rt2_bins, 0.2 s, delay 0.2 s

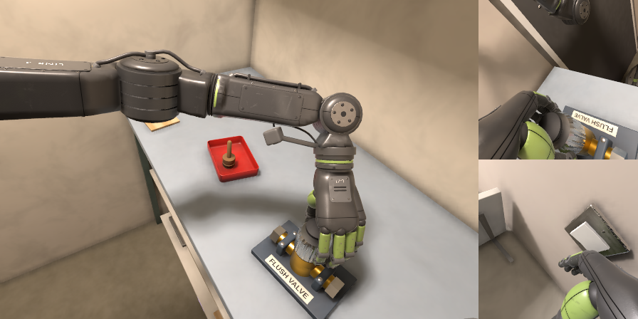R 590 -228 1211, 90 42 -7, 43 -87 24, 96, tips 15 -12 123, 21 106 124, 4 106 125, -13 107 122, -28 104 102. L 557 -24 926, 0 -1 -100, 40 92 0, 58, tips 17 -11 124, 21 -84 125, 3 -82 125, -13 -77 122, -28 -80 109. Camera 290 -188 1359, 37 64 -67, 89 -46 6

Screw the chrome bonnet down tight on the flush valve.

0 128 129 128 128 128 128 0 128 128 128 128 128 128 128 128 128 128 128 128 128 128 128 127 128 128 127 129 185 74 128 126 128 128 129 128 128 128 128 128 128 128 128 128 128
